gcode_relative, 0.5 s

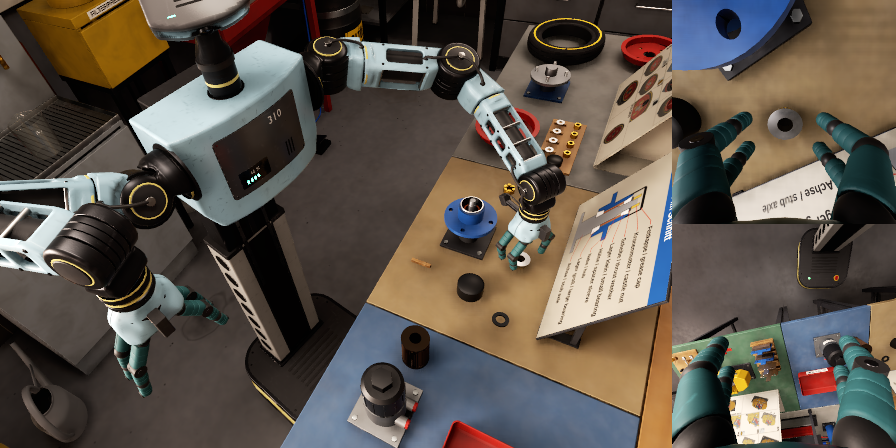R 318 -352 394, 0 0 -100, 0 100 0, 112, tips 19 -66 131, 19 66 131, -19 66 131, -19 -66 131. L 534 330 44, 0 0 -100, 33 94 0, 66, tips 19 41 131, 19 -41 131, -19 -41 131, -19 41 131. Base. Camera 736 -374 951, -51 42 -75, 74 66 -13

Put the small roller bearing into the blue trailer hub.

T2 G91 G1 X-0.3 Y-0.2 Z-15.7 A0.0 B0.0 C0.0 S41.3
T2 M100 (thumb) 0.0 -13.1 1.0
T2 M100 (index) 0.0 12.7 0.1
T2 M100 (middle) 0.0 11.7 0.1
T2 M100 (ring) 0.0 -11.3 0.2
